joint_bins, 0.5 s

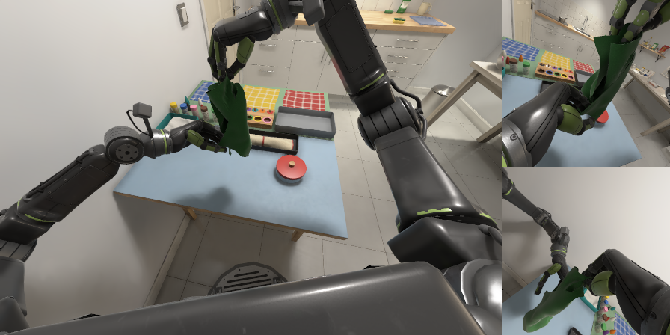R joints 83 23 -43 84 104 -82 -24, 482 -4 399, 2 34 -94, 7 94 34, 0, tips 9 47 122, 22 49 125, 1 53 127, -13 47 122, -28 49 110. L joints 51 49 -52 118 81 -39 62, 441 20 246, -23 -85 -47, -97 26 0, 16, tips 15 -31 125, 21 -62 126, 4 -62 126, -13 -63 122, -28 -66 109. Torso joints 396. Base. Camera 97 -10 577, 60 -9 -79, -14 -99 0

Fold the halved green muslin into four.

128 128 128 128 128 128 128 0 128 128 128 128 128 128 128 128 128 128 128 128 128 128 128 129 127 128 126 129 127 127 0 128 122 128 128 136 128 128 136 128 128 136 128 128 135 128 128 128 128 128
